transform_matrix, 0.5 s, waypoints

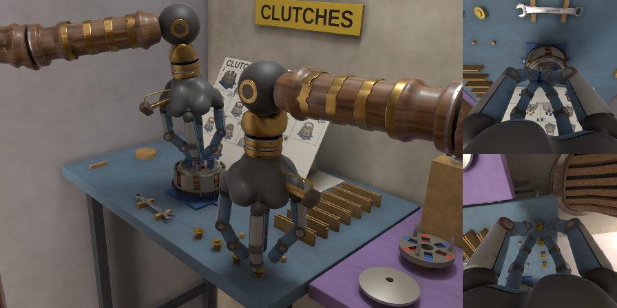R 402 65 872, 0 -1 -100, -64 77 0, 29, tips 0 -24 179, 25 0 179, 0 25 179, -24 0 179. L 501 364 938, 16 1 -99, -73 68 -11, 12, tips 0 16 178, 16 1 178, 1 -16 177, -15 0 177. Base. Camera -71 -396 1307, 62 70 -36, 75 -66 1
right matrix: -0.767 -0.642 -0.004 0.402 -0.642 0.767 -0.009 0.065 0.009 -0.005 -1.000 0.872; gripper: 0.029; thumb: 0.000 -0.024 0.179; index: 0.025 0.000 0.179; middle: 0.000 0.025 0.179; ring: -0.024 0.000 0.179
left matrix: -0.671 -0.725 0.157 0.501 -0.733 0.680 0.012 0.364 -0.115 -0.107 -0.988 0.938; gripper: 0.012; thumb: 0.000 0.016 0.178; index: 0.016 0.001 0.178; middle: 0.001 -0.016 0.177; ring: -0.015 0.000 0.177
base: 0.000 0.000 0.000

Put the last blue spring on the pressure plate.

right matrix: -0.767 -0.642 -0.004 0.403 -0.642 0.767 -0.010 0.065 0.009 -0.005 -1.000 0.842; gripper: 0.030; index: 0.025 0.000 0.178; ring: -0.025 0.000 0.179
left matrix: -0.671 -0.725 0.152 0.501 -0.733 0.680 0.006 0.365 -0.108 -0.107 -0.988 0.915; gripper: 0.000; thumb: 0.000 0.005 0.172; index: 0.001 0.002 0.169; middle: 0.000 -0.002 0.170; ring: -0.002 0.000 0.170
base: 0.000 0.000 -0.001
